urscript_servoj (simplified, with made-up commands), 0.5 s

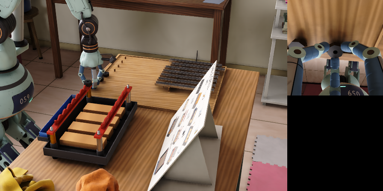R joints -16 17 133 -8 20 136, 308 100 809, 0 0 -100, -39 -92 0, 25, tips 0 -20 147, 18 10 147, -18 10 147. Torso joints 211. Base. Camera 1010 -1247 1585, -30 82 -48, 94 33 -1
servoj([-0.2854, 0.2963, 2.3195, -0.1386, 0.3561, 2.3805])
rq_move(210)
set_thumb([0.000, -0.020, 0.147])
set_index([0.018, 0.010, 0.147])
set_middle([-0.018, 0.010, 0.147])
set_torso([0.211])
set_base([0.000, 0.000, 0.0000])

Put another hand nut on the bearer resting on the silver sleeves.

servoj([-0.2813, 0.2494, 2.3110, -0.1192, 0.4106, 2.3515])
rq_move(239)
set_thumb([0.000, -0.009, 0.142])
set_index([0.003, 0.001, 0.139])
set_middle([-0.004, 0.002, 0.140])
set_base([0.000, 0.000, -0.0001])
